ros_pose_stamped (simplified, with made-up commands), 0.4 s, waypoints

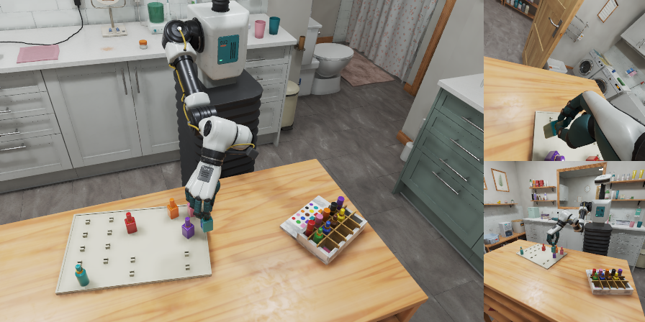R 646 -322 185, 2 -3 -100, 69 -72 4, 8, tips 15 35 124, 22 57 125, 4 59 125, -10 40 66, -22 39 59. Base. Camera 1255 -567 923, -67 37 -64, 45 89 6
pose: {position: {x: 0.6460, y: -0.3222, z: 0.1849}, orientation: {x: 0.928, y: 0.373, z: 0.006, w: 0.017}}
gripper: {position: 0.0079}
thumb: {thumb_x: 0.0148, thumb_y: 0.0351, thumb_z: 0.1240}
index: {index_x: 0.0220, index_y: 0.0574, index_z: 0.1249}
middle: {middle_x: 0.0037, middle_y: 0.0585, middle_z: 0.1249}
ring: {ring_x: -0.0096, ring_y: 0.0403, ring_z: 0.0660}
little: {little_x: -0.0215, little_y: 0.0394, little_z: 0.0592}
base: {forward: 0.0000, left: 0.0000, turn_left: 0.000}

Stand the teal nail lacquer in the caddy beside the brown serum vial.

pose: {position: {x: 0.6674, y: -0.2957, z: 0.1852}, orientation: {x: 0.936, y: 0.352, z: 0.008, w: 0.016}}
gripper: {position: 0.0000}
thumb: {thumb_x: 0.0151, thumb_y: 0.0423, thumb_z: 0.1218}
index: {index_x: 0.0214, index_y: 0.0526, index_z: 0.1233}
middle: {middle_x: 0.0039, middle_y: 0.0558, middle_z: 0.1237}
ring: {ring_x: -0.0097, ring_y: 0.0404, ring_z: 0.0654}
little: {little_x: -0.0214, little_y: 0.0394, little_z: 0.0592}
base: {forward: 0.0000, left: 0.0001, turn_left: 0.000}
